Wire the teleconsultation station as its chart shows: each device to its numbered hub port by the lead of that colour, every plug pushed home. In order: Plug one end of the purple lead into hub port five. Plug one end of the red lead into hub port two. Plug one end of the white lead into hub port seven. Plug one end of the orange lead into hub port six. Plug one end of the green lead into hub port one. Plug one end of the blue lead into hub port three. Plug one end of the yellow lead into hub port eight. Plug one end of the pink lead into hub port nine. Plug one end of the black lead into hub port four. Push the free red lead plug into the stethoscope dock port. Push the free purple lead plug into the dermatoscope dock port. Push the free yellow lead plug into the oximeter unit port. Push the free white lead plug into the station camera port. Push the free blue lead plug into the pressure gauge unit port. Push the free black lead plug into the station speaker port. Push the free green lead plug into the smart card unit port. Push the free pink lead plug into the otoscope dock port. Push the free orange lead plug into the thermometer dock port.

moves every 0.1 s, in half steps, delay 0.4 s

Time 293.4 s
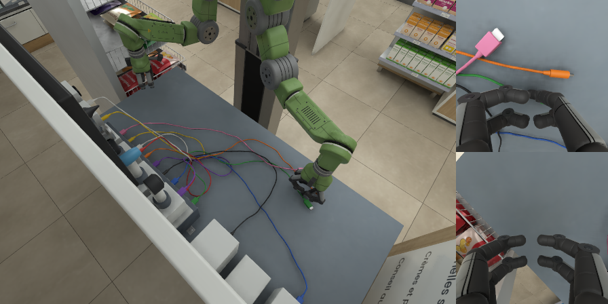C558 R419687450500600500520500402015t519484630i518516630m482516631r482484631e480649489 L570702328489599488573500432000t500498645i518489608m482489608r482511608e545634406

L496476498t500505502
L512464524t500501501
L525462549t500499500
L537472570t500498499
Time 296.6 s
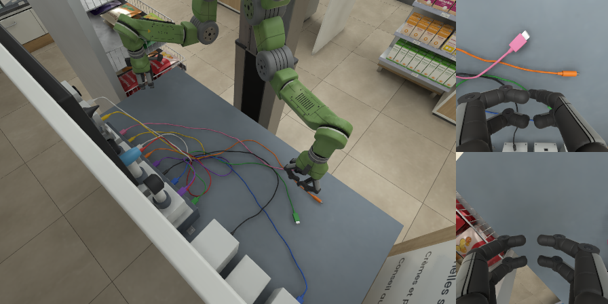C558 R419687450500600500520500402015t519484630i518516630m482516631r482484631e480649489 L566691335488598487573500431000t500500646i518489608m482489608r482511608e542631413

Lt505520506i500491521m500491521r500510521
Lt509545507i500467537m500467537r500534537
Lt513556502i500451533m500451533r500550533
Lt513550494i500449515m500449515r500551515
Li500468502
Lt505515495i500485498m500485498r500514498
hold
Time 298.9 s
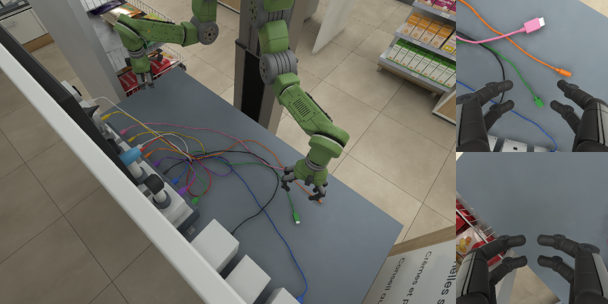C558 R419687450500600500520500402015t519484630i518516630m482516631r482484631e480649489 L564688327496600491593500463066t519547646i518465637m482465637r482537639e544630407

L497510487504476499500t500492496i500502500m500502500r500497500
L497508487504478499500t500493499
L496508485503478500500t500497498i500507497m500507497r500493497
L496508485503478500500t500499500i500501500m500501500r500500499
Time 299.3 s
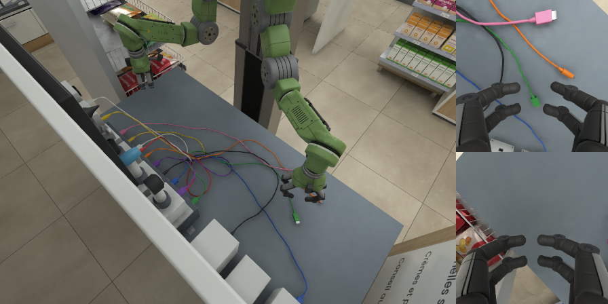C558 R419687450500600500520500402015t519484630i518516630m482516631r482484631e480649489 L563690324499600493598500479041t519533635i518476631m482476631r482525631e545631403

L496508485503478500500t500499499i500502499m500502499r500498499
L497508487503478500500t500498500i500497501m500497501r500503501
L497506487503480500500t500498500
L498504491503484500500
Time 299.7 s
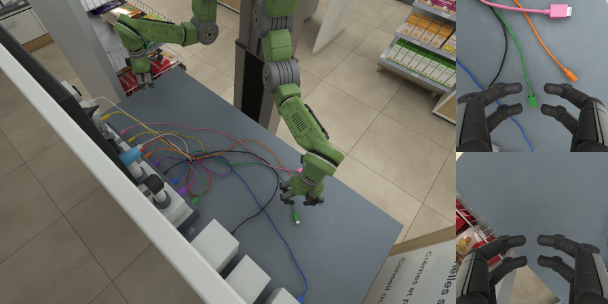C558 R419687450500600500520500402015t519484630i518516630m482516631r482484631e480649489 L562692321500600496600500496029t519524631i518479630m482479630r482521630e545632398

L498504494503488500500
hold
hold
hold
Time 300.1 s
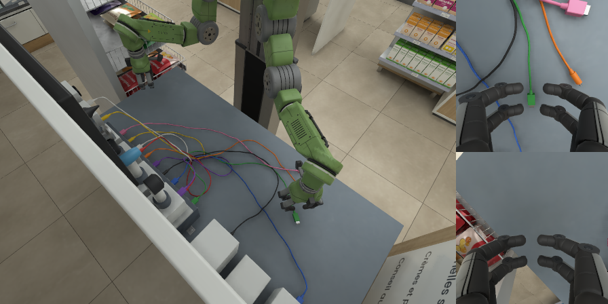C558 R419687450500600500520500402015t519484630i518516630m482516631r482484631e480649489 L561694317500600499599500512027t519523630i518479630m482479630r482521630e546632394

hold
L501498502
hold
hold
hold
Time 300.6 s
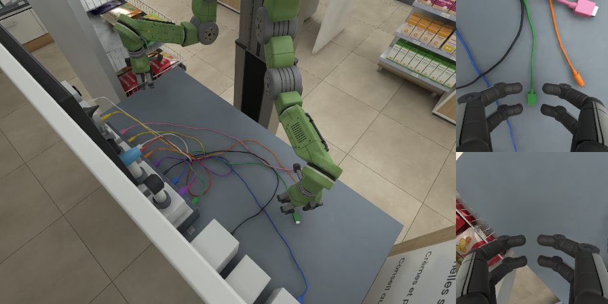C558 R419687450500600500520500402015t519484630i518516630m482516631r482484631e480649489 L560695316500600500598500517028t519522630i518478630m482479630r482522630e546632392

L502512499
L502528496
L500540497
L500542497497502500500t500497500i500502500m500502500r500498500
L501538502t500494500i500505500m500505500r500495500
L501528502
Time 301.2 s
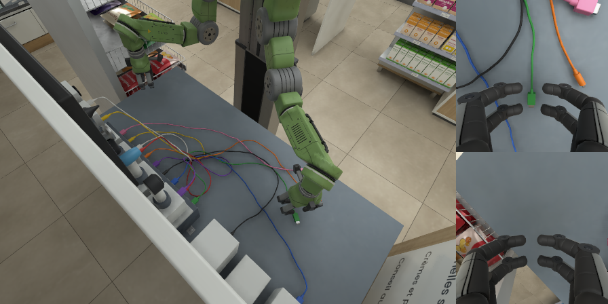C558 R419687450500600500520500402015t519484630i518516630m482516631r482484631e480649489 L561697316500600500598500517028t519522630i518478630m482479630r482522630e546632391

L501514502i500505500m500505500r500495500
L500504503t500498500i500505500m500505500r500495500
hold
Lt500498501i500504501m500499501r500501501
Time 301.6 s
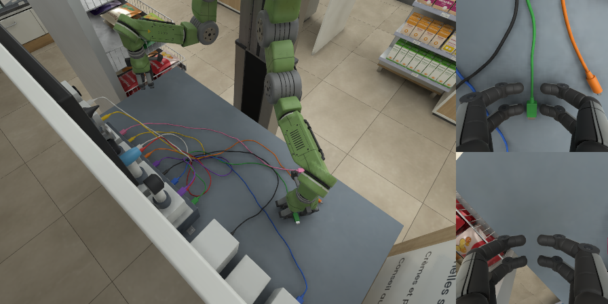C558 R419687450500600500520500402015t519484630i518516630m482516631r482484631e480649489 L561705315500600500599500517021t519518630i518481630m482481630r482519630e546635391

Lt500497500i500504500m500499500r500501500
Lt500497500i500505500
Lt500496500i500505500
hold
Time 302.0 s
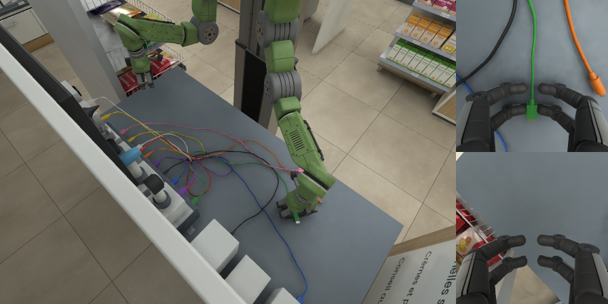C558 R419687450500600500520500402015t519484630i518516630m482516631r482484631e480649489 L561706315500600499599500517013t519515630i518486630m482485630r482515630e546635390

Lt500497501i500504501
Lt500497501i500504501
Lt500497500i500504500
L501504504t500496500i500505500
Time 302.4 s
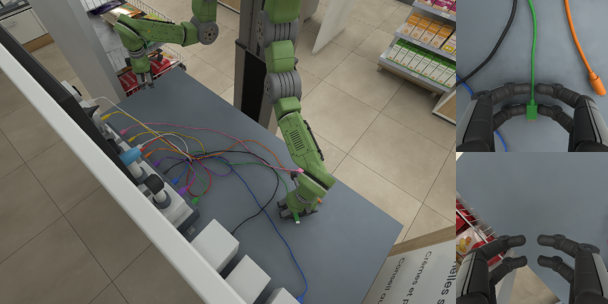C558 R419687450500600500520500402015t519484630i518516630m482516631r482484631e480649489 L561706315500600499599500517003t519511630i518492630m482484630r482516630e546635391

L501504504i500505500
L501496504t500497498i500506497m500505498r500495498
L501484504t500490492i500517488m500517491r500483491
L501466502t500483485i500526477m500526482r500474482
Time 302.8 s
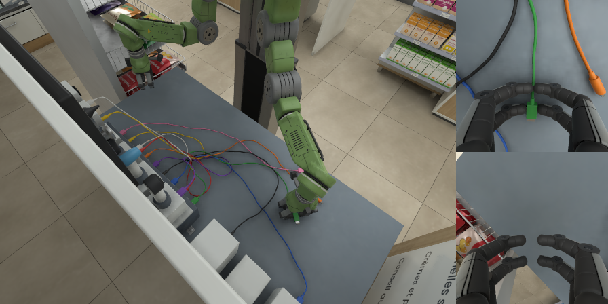C558 R419687450500600500520500402015t519484630i518516630m482516631r482484631e480649489 L561706315500600499599500517000t519509631i518494631m482484630r482516630e546635390

L499454498500502500500t500481484i500528474m500528479r500472479
L487448485500514500500i500528475r500472480
L475448469500528500500m500528480
L469448459501536502500
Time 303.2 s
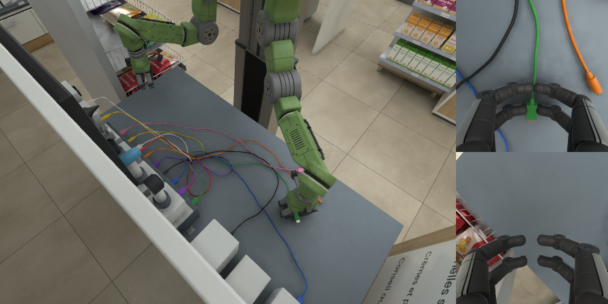C558 R419687450500600500520500402015t519484630i518516630m482516631r482484631e480649489 L561704315500600500599500516000t519508631i518495631m482486630r482514630e546635391

L468452454501538502500
L463466448500538500500
L459484443500538500500
L457500442500538500500
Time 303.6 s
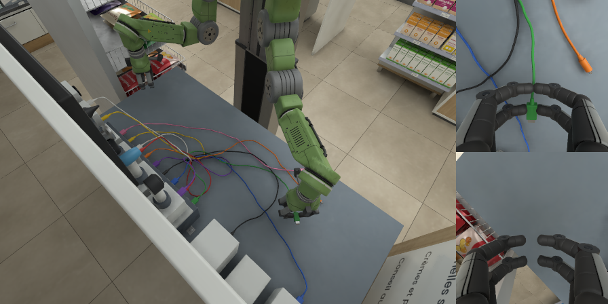C558 R419687450500600500520500402015t519484630i518516630m482516631r482484631e480649489 L557693310500600499600500503000t519508630i518495630m482486630r482514630e546632388

L457512442498538501500
L460524445498538501500
L462534451498536501500
L464538457498536501500
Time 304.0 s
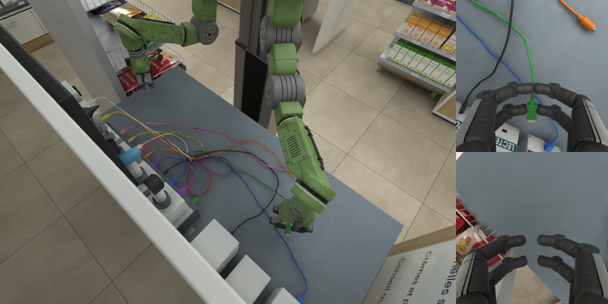C558 R419687450500600500520500402015t519484630i518516630m482516631r482484631e480649489 L549688299500600501597500475000t519508630i518495630m482486630r482514630e545627377

L468540464498534501500
L473536470496528501500
L478528479496522501500
L487516490497512500500
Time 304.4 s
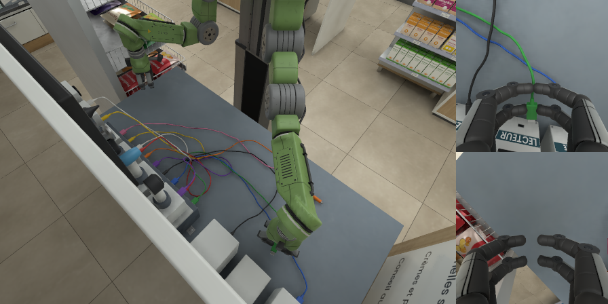C558 R419687450500600500520500402015t519484630i518516630m482516631r482484631e480649489 L541694287500600501586501450000t519508630i518495630m482486630r482514630e542623364

L496504498
L500498503498500501500
hold
hold
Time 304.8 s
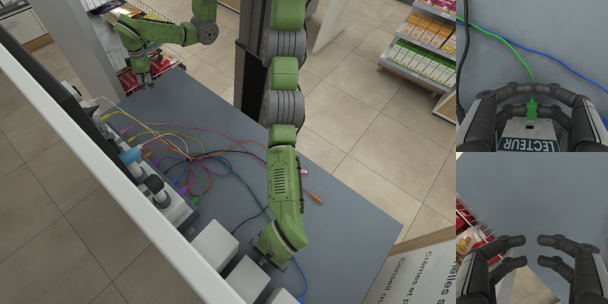C558 R419687450500600500520500402015t519484630i518516630m482516631r482484631e480649489 L535701280500600501575501434000t519508630i518495630m482486630r482514630e540620356

hold
L493500495499504498500
L487500487499506498500
L486498486
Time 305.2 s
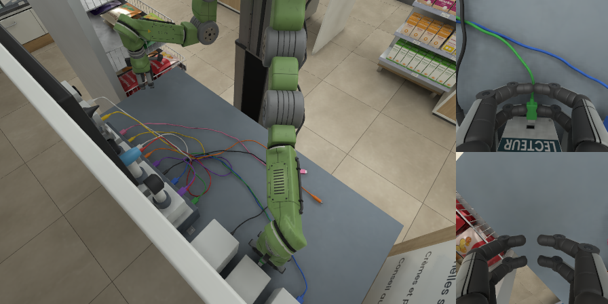C558 R419687450500600500520500402015t519484630i518516630m482516631r482484631e480649489 L535701280499600501575501433000t519508630i518495630m482486630r482514630e539620355

L491498492
L493496495
L493496495
hold
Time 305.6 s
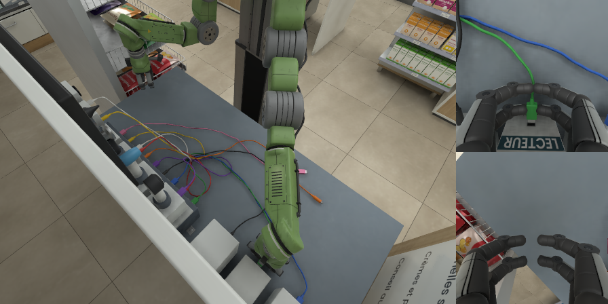C558 R419687450500600500520500402015t519484630i518516630m482516631r482484631e480649489 L533702278500600500573500432000t519508630i518495630m482486630r482514630e538619353

hold
hold
L492494494
L491494492
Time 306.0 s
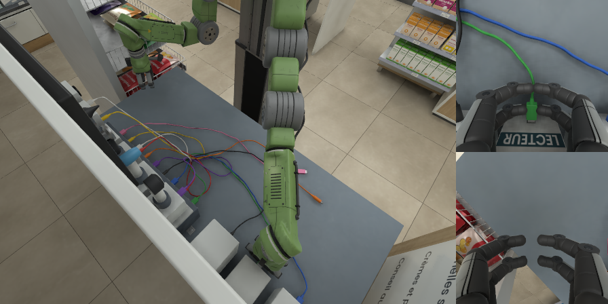C558 R419687450500600500520500402015t519484630i518516630m482516631r482484631e480649489 L532702277500600500573500432000t519508630i518495630m482486630r482514630e538617351

L488492489
L487492487
L486492486m500528479
L487492487
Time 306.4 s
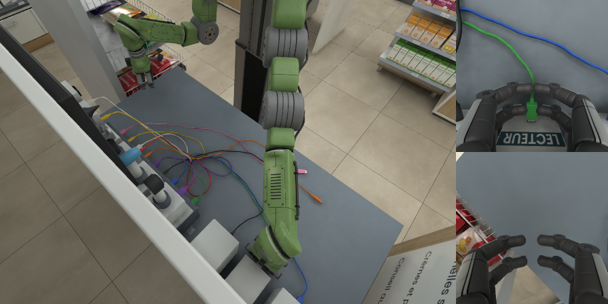C558 R419687450500600500520500402015t519484630i518516630m482516631r482484631e480649489 L532702277500600500573500432000t519508630i518495630m482486630r482514630e538617351

hold
hold
hold
L497494497
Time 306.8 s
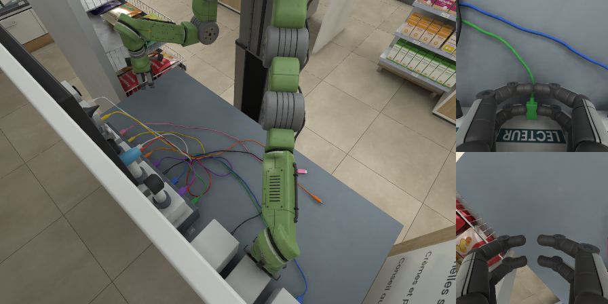C558 R419687450500600500520500402015t519484630i518516630m482516631r482484631e480649489 L531702276500600501573500432000t519508630i518495630m482486630r482514630e537616349

L504496505
L505496506
hold
hold
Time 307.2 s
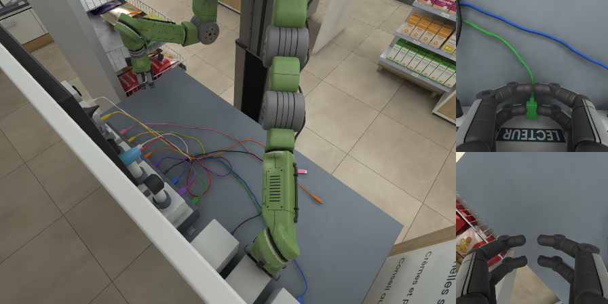C558 R419687450500600500520500402015t519484630i518516630m482516631r482484631e480649489 L531702276500600500573500432000t519508630i518495630m482486630r482514630e537615348

hold
L501498504
Lt500481485i500528476
Lt500487490i500520484m500521486r500479486
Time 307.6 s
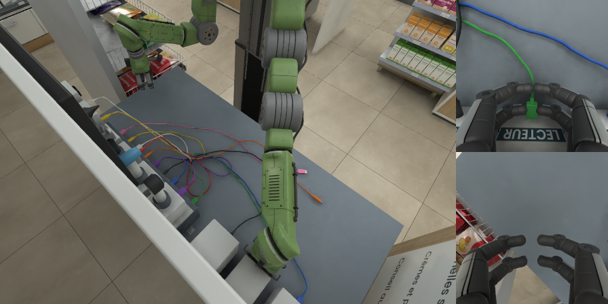C558 R418687450500600500520500402015t519484630i518516630m482516631r482484631e480649489 L531701276500600500573500431000t519508630i518495630m482486630r482514630e537617350

L500498503t500500497i500502495m500508496r500492496
Lt500509500i500488500m500497500r500503500
Lt500511501i500486501m500495501r500505501
Lt499510502i500485502m500494501r500505501
Lt500504501i500494501
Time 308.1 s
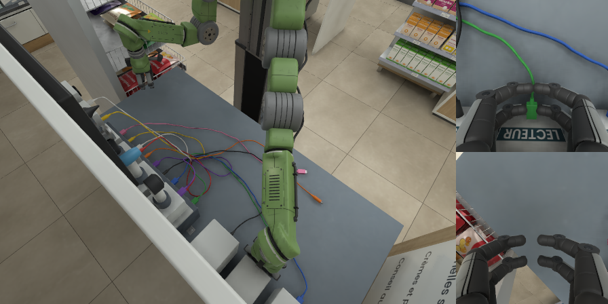C558 R419687450500600500520500402015t519484630i518516630m482516631r482484631e481649489 L531701276500600500573500432000t519508630i518495631m482486630r482514630e537617350

Li500499500m500499500r500501500
Lt500499500
hold
L498496504
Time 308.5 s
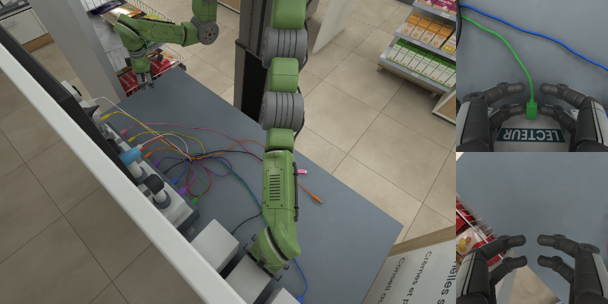C558 R419687450500600500520500402015t519484630i518516630m482516631r482484631e480649489 L531701276500600500573500432022t518519631i518481631m482481631r482519631e537617350

Lm500501500
hold
hold
L501488504
L504474507
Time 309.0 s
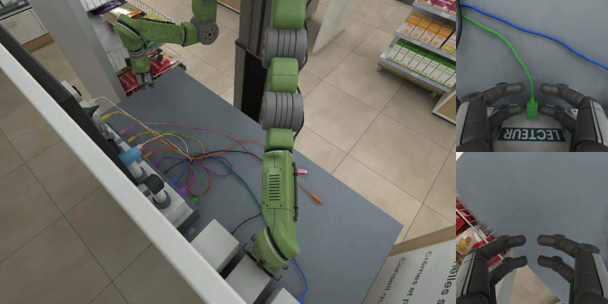C558 R419687450500600500520500402015t519484630i518516630m482516631r482484631e480649489 L531701276500600500573500432021t518519631i518481631m482481631r482519631e537617350

Re499502498 L508460509e504494515
L513452515e506494521
Re499500498 L528448534498500501500e514508543
Re499502498 L543452553497500505500e524520563
L557472570497500505500
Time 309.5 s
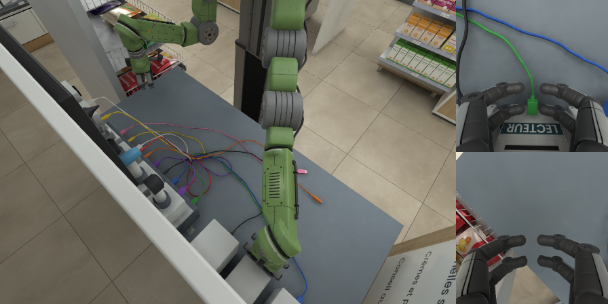C558 R419687450500600500520500402015t519484630i518516630m482516631r482484631e480649489 L531698277500600500573500432021t518519631i518481631m482482631r482519631e537617352

L566488578497500505500
L569498581497500505500
L569500581495500504500
L569502581495500504500
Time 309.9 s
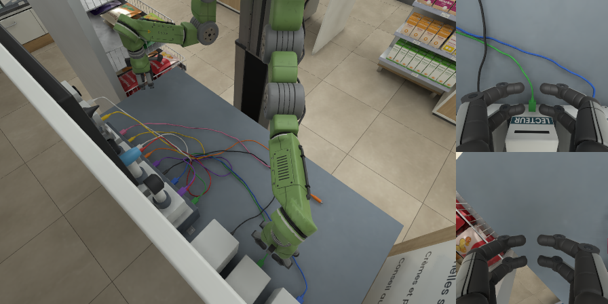C558 R419687450500600500520500402015t519484630i518516630m482516631r482484631e480649489 L538688284498600497573500432021t518519631i518481631m482482631r482519631e540619361

L567502582498500504500
L567502582498500504500
L569502581495500504500
L567504579495500504500
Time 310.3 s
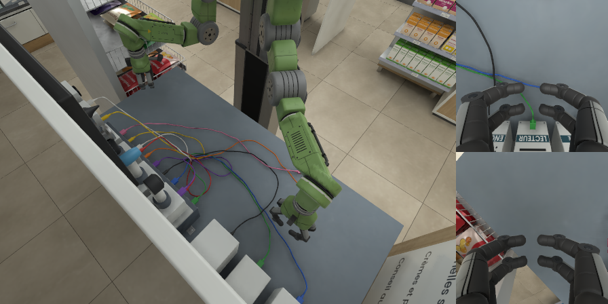C558 R419687450500600500520500402015t519484630i518516630m482516631r482484631e480649489 L552687301494600493573499432021t518519631i518481631m482482631r482519631e546625380

Re500502500 L565506576497500505500e498496554
L552516561498500504500
L537522545498500501500
L519516523
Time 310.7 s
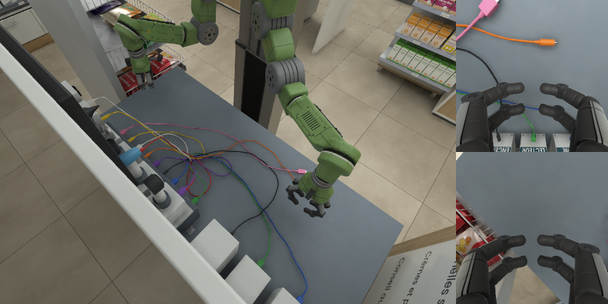C558 R419687450500600500520500402015t519484630i518516630m482516631r482484631e480649489 L566688317491599489573499432021t518519631i518481631m482482631r482519631e548628395

L506506508500500500500
hold
L501500502
Lr500499500
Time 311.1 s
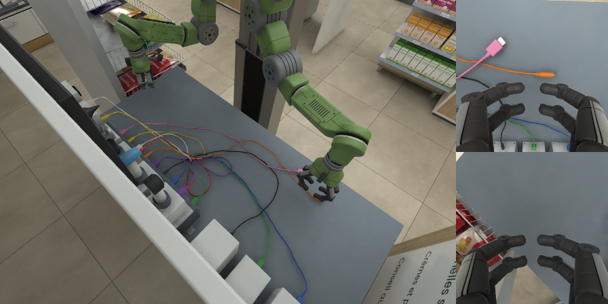C558 R419687450500600500520500402015t519484630i518516630m482516631r482484631e480650489 L575691329488598487573500432021t518519631i518481631m482482631r482519631e547628404

Lt500491504i500505503m500505503r500497505
Lt500473509i500506516m500505516r500494516
Lt500458506i500508522m500507522r500492522
Lt500450492i500505518m500505518r500494517
Lt500467491i500508508m500507508r500492508
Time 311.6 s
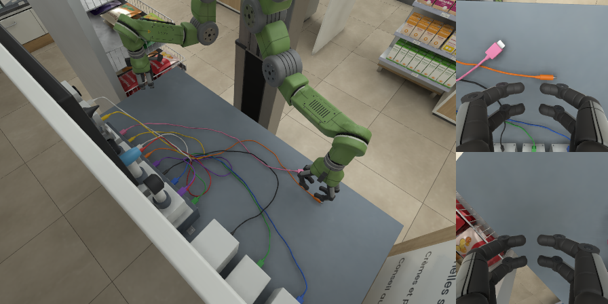C558 R419687450500600500520500402015t519484630i518516630m482516631r482484631e480650489 L576691329488598487573500431021t518519631i518481631m482482631r482519631e547629405

Lr500494502
Lt500486490i500513500r500495499
Lt498490491i500521496m500504496r500494495
Lt491503498i500526484m500506484r500495485
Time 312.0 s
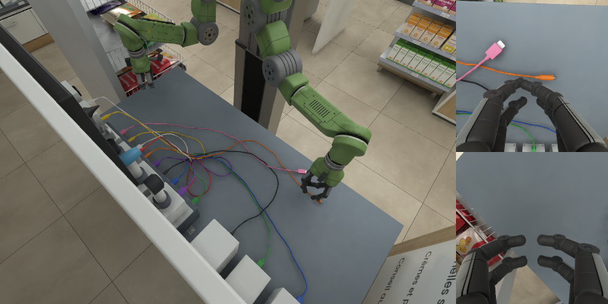C558 R419687450500600500520500402015t519484630i518516630m482516631r482484631e480650489 L576691329488598487573500432000t518483644i518476655m482485653r482515654e547629405

Lt486516501i500524466m500505467r500500468
Lt486519501i500518456m500497459r500502460
Lt492516502i500508463m500497470r500504468
Lt496511501m500495483r500502485
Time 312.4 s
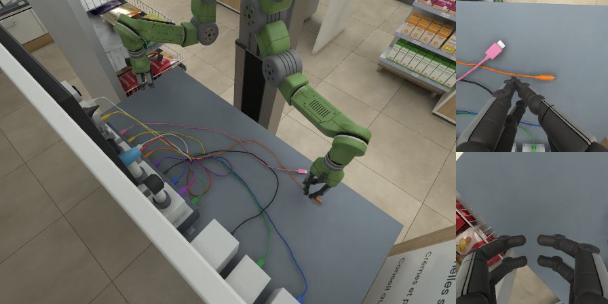C558 R419687450500600500520500402015t519484630i518516630m482516631r482484631e480650489 L576691329488598487573500432000t518478644i518468658m482492654r482507654e547629405

Lt498505501r500502497
Lt499502500i500499497m500497497r500502497
L503502503t499500500m500499499
L511516514
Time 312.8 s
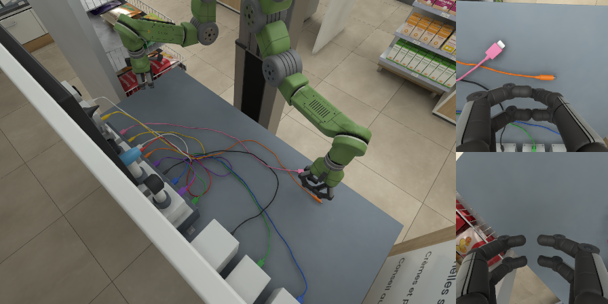C558 R419687450500600500520500402015t519484630i518516630m482516631r482484631e480650489 L576691329488598487573500432000t502497645i518491616m482492615r482508615e547629405

L522532523
L521540522t500501501i500501500
L511538514t500501502i500501499
L505530506t500499501
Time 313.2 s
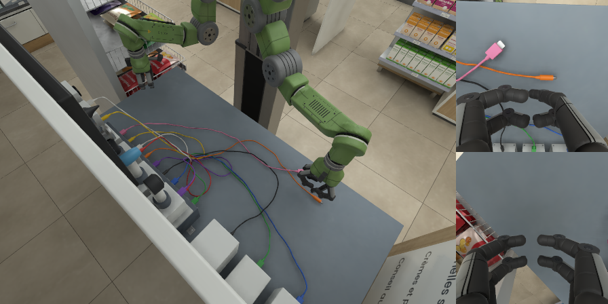C558 R419687450500600500520500402015t519484630i518516630m482516631r482484631e480650489 L576691329488598487573500432000t500502646i518488609m482489608r482510609e547629405

L498520501t500498500
L485508484
L469504471
L460502460
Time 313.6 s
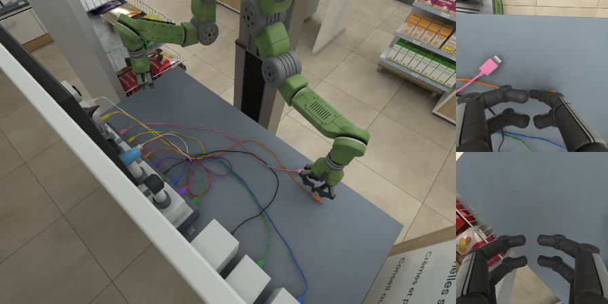C558 R419687450500600500520500402015t519484630i518516630m482516631r482484631e480650489 L579699333488598487573500431000t500502647i518488609m482489608r482511608e547631406

L457502457
L457502457t501502501
L460500460
L475488476t501503501
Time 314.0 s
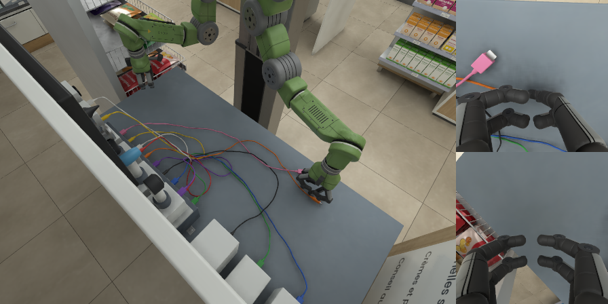C558 R419687450500600500520500402015t519484630i518516630m482516631r482484631e480650489 L577701330488598487573500432000t500499646i518488608m482489608r482511608e547632405

L491474492t500503501
L500454500
L500446503t499500500
L500460503t499499500
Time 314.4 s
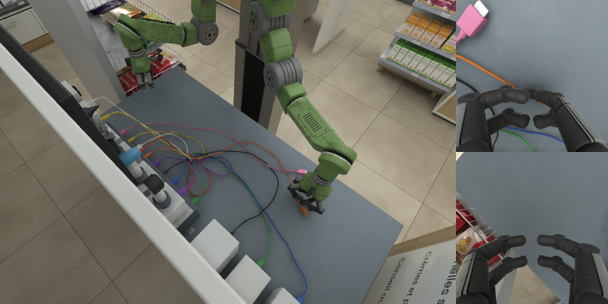C558 R419687450500600500520500402015t519484630i518516630m482516631r482484631e480650489 L568701321489599487573500432000t501498646i518488608m482489608r482511608e547632400

L500482503
hold
hold
hold
